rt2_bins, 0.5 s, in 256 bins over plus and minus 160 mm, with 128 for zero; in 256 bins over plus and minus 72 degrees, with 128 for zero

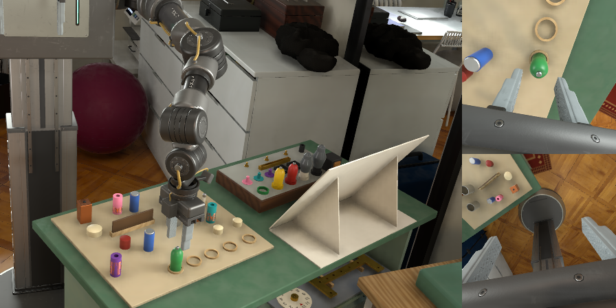R 383 -54 509, 0 0 -100, 0 -100 0, 110. L 641 241 98, 0 0 -100, 94 34 0, 45. Base. Camera 1734 -133 925, -82 36 -46, 34 93 12

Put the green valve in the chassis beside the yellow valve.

0 128 128 128 128 128 128 0 128 128 92 128 128 128 152 128 128 128
